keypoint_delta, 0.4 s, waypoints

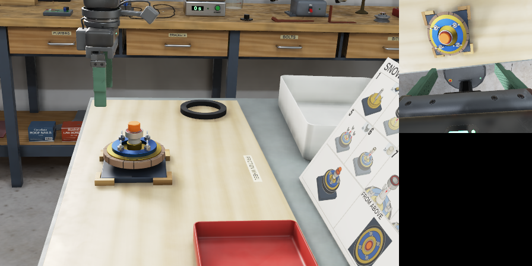R -169 301 959, -1 100 -1, 6 -1 -100, 110. Base. Camera 500, 1 37 93, 100 -4 0

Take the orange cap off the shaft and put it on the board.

R540522554501498502501500502 B500500500
